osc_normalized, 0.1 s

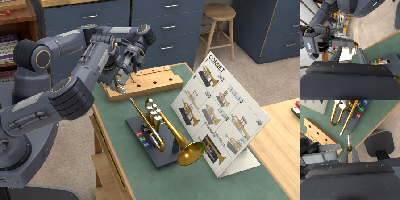R 389 126 225, 13 26 -96, -36 -89 -29, 12. L 413 159 240, -32 -89 -33, 7 32 -94, 53. Base. Camera 542 -982 1130, -1 76 -65, 99 7 7

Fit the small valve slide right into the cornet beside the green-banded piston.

[0.058, -0.093, -0.035, -0.056, -0.028, 0.225, 1.00, -0.001, -0.004, 0.040, 0.000, 0.000, 0.000, 0.04, 0.000, 0.000, 0.000]
